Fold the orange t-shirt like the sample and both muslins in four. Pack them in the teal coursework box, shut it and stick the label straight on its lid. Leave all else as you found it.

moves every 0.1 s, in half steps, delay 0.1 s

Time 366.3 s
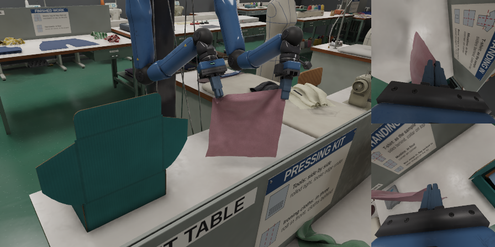C528 R535595482527576441405513473002e461596548 L595600491489589456514458410006e566586577

R495558495504500500500 L495552491504500501500
R495550509 L497548506
R497542523504500501500 L497542523502500500500
R496536533 L495534537502500500500
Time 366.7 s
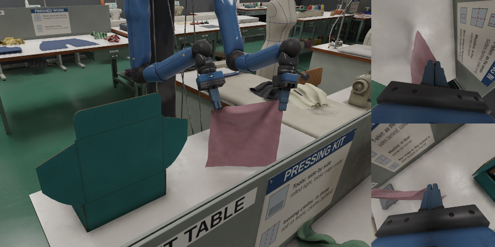C528 R534608482527577443404514474002e455596551 L594611491489590459514460409006e564587579

R493532541504500500500 L494530545502500500500
R492528547504500500500 L492530549502500500500
R492530549504500501500 L490530552504500501500
R490534552504500501500 L491532554
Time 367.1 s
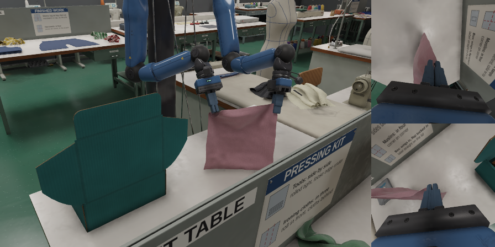C528 R533614492526579445404514474002e449596553 L593618501489591460514462409006e560591587

R491536556504500500500 L491536558502500500500
R491540558504500500500 L490540562504500500500
R491544560504500501500 L490544564
R490548562504500501500 L490548564504500501500
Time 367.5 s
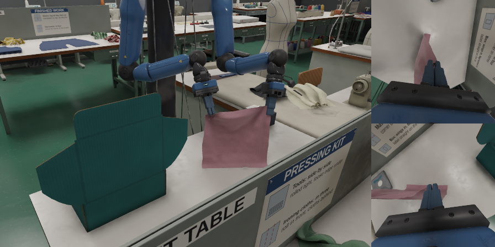C528 R531623504526581447404514475002e441595554 L591626513488592462514464408006e555594597

R490552562504500501500 L490552562
R491556560504500501500 L492556562502500500500
R491560558506500499500 L491558560504500500500
R491562554 L491560558
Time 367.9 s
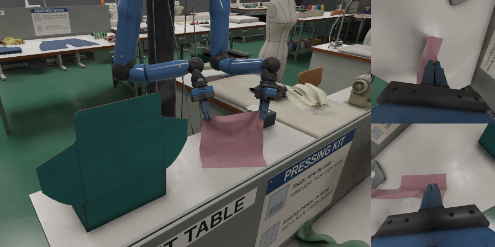C528 R529635517525582449404514475002e435594552 L589638527488593464515466407006e547596609

R492560547504500501500 L492560551504500500500
R493556543506500501500 L492558545504500501500
R495550537 L493552539
R496544529504498501500 L496544531502500500500
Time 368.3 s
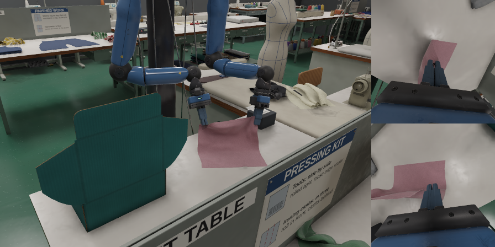C528 R527648527525584451404515476002e433593548 L587651538487593467515469406006e541596616

R498532518506498501500 L499532520504500500500
R499520510 L500520512504500500500
R499510504 L499510506
hold
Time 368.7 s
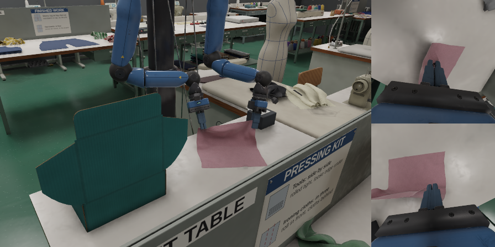C528 R526654531525585454404515476002e433593547 L586658542487594469515470406006e539596618

hold
hold
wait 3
R504500501508506501500 L508496487508504501500
R506500499514510502500 L515494472514508502500
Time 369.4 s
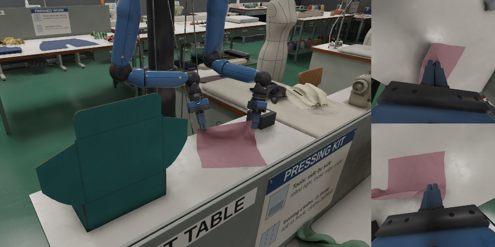C528 R526655531525586455404515476002e433593547 L586658542487594470514471405006e539596619

R507498479516508502500 L515494458516506502500
R508496455516502502500 L508494449518504502500
R509496440514500502500 L507496443518502502500
R506500439514500502500 L507498443516500502500
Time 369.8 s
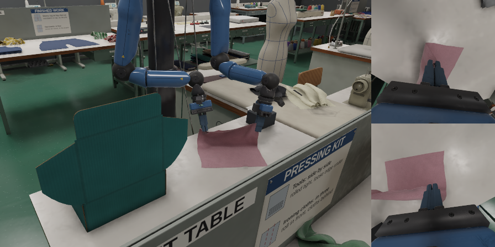C528 R528654525521591465403516482002e436594551 L589657532485597483511484402006e548596608

R505504443516500500500 L505502445516498502500
R504506449514500500500 L504504451516500502500
R504504469508500501500 L502504471
R501502490 L501500492502500500500
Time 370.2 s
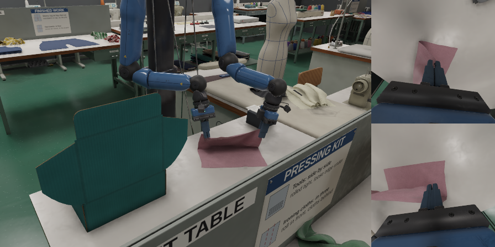C528 R529655513521595475403517484002e442595555 L590657521483598494511496401006e557593593

hold
hold
hold
hold
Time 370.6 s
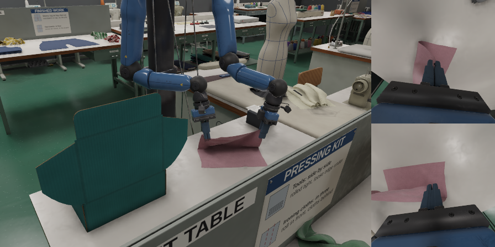C528 R529655513520595475403517484002e443595555 L590657521483598494511496401006e557592592

L502502498
R500510500e500508500 L502510498e502508498
R500526500e500524500 L500524500e502524498
R500538500e500538500 L498538502e500538500
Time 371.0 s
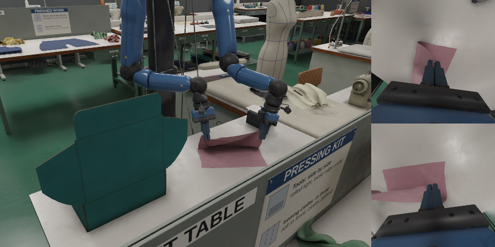C528 R529657512520595475403517484002e443596555 L590659521483598494511496401006e558593591

R500544500e500542500 L500544502e500542498
R500542500e500542500 L500544500e502540498
R500534500e500540500 L500534500e502540498
R500518500e500526500 L500518500e500526500
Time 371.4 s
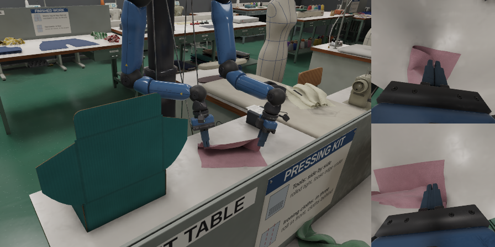C528 R529666512520595475403517484002e443604555 L590669521483598494511496401006e558602591

hold
hold
hold
hold
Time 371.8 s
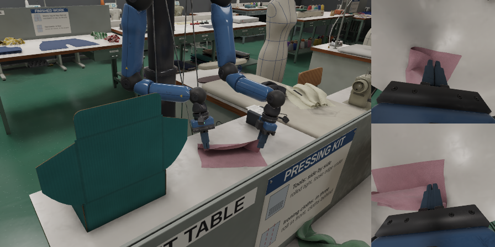C528 R529668512520595475403517484002e443607555 L590670521483598494511496401006e558605592

hold
R502508484504500501500 L502504486506500501500
R502514468510500501500 L504510471510500503500
R501516462512500500500 L505512463512500502500
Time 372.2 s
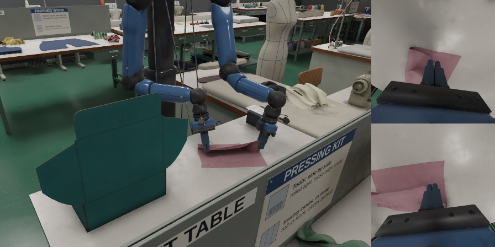C528 R530669510520595477403517484002e444608555 L590671519483598497511499401006e559604590

R503516463512500500500 L503514463512500500500
R504518467512500502500 L504514467510500501500
R503518473512502502500 L503516475510500501500
R501516480512502502500 L502514482512500500500
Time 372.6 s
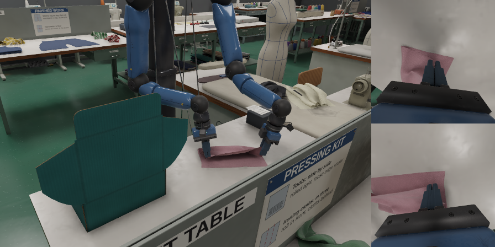C528 R530673502519597487402517486002e451608554 L591674511481598506511508401006e564599578

R500512486510500501500 L500512488510500501500
R501506492 L501506494
R500502498502500500500 L500500498502500500500
hold
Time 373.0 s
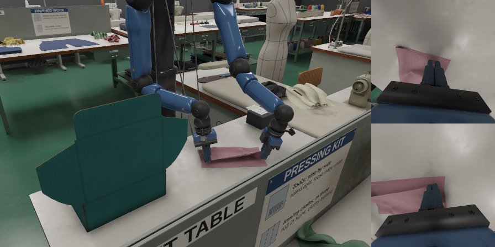C528 R530675500518598493402517488002e455609551 L592676509481597512511514402006e567594569

hold
L500500502
hold
hold
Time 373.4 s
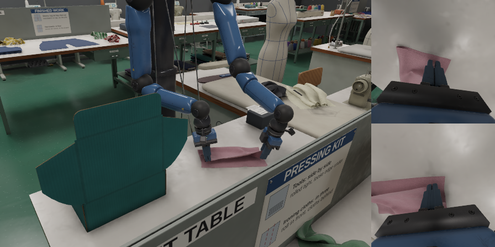C528 R530675500518598493402518488002e456609551 L592676509481597512511514402006e567594569

hold
L500500502
hold
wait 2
R503508492505500505500 L503508496501500496500
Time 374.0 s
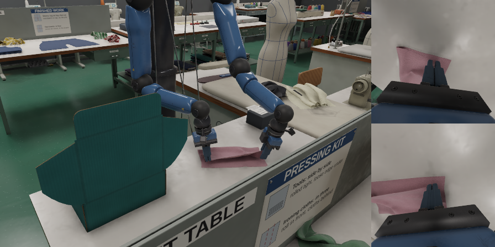C528 R530675500518598493402518488002e455609551 L592676509481597512511514402006e567594569

R504516483507500509500 L505516491505500493500
R505518479509500511500 L505516489505502495500
R504518481511500511500 L503514490505502495500
R502514488511500509500 L501510494503500496500
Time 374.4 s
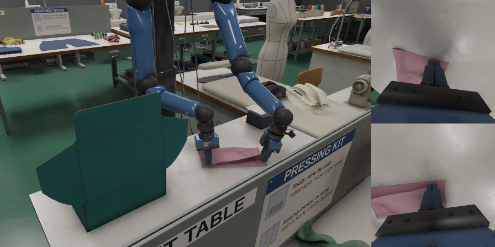C528 R531678496512599499401512489002e461608547 L593679508485598515511517402006e568591565

R501510494509500505500 L502504498501500496500
R500506496504500503500
L500502502500500498500
hold
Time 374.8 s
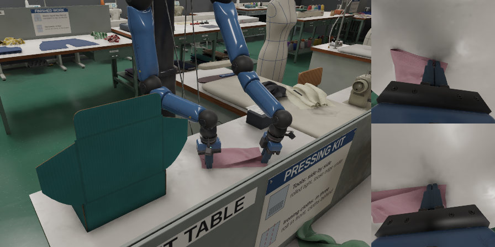C528 R532681495508600504401509489002e466608542 L593680507487598516511518402006e569589562

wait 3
R500502502
hold
hold
R496500500500500500510 L500502498500500500506
R492500499500500500516 L500502496500500500514
